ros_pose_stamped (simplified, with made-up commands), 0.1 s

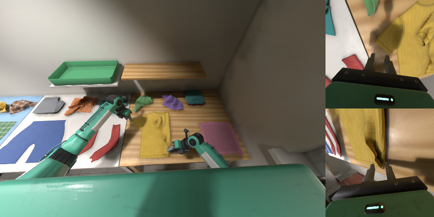R 357 -70 44, 0 62 -78, 0 -78 -62, 31. L 592 232 93, 1 -17 -99, -42 -89 15, 30. Base. Head -3 52. Camera 130 -4 791, 62 -3 -78, -5 -100 0
right_pose: {position: {x: 0.3568, y: -0.0699, z: 0.0445}, orientation: {x: -0.944, y: 0.000, z: 0.000, w: 0.331}}
right_gripper: {position: 0.0307}
left_pose: {position: {x: 0.5920, y: 0.2319, z: 0.0929}, orientation: {x: 0.973, y: -0.216, z: 0.022, w: 0.082}}
left_gripper: {position: 0.0300}
base: {forward: 0.0000, left: 0.0000, turn_left: 0.000}
head: {pan: -0.051, tilt: 0.900}

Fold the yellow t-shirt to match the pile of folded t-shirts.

right_pose: {position: {x: 0.3570, y: -0.0631, z: 0.0365}, orientation: {x: -0.938, y: 0.000, z: -0.001, w: 0.347}}
left_pose: {position: {x: 0.5921, y: 0.2320, z: 0.0929}, orientation: {x: 0.973, y: -0.216, z: 0.022, w: 0.082}}
base: {forward: -0.0001, left: 0.0002, turn_left: 0.000}
